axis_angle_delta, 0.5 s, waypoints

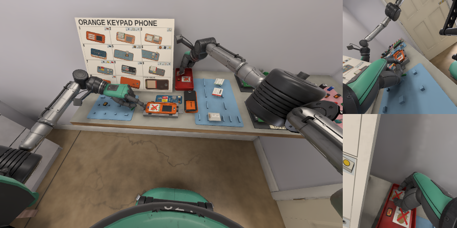R 737 9 29, -2 38 -92, 100 -1 -3, 12, tips 15 28 124, 15 66 125, 7 44 70, -9 41 62, -21 40 56. L 484 216 -5, 1 -43 -90, 1 90 -43, 0, tips 33 -78 95, 29 -110 121, 6 -40 64, -9 -38 59, -22 -38 55. Base. Head 5 46. Camera 133 8 430, 59 6 -80, 8 -100 -1

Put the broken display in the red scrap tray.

right position: 0.1 -0.1 -1.1; rotation: 0.57 0.67 -0.47 0.1; gripper: 0.9; thumb: 0.0 0.1 0.0; index: 0.0 -0.1 0.0; middle: 0.0 0.0 0.0; ring: 0.0 0.0 0.0; little: 0.0 0.0 0.0
left position: 0.0 -0.4 -0.4; rotation: 0.98 0.03 0.22 1.2; thumb: 0.0 0.0 0.0; index: 0.0 -0.5 -0.2; middle: 0.0 0.0 0.0; ring: 0.0 0.0 0.0; little: 0.0 0.0 0.0
base: 0.0 0.0 0.0
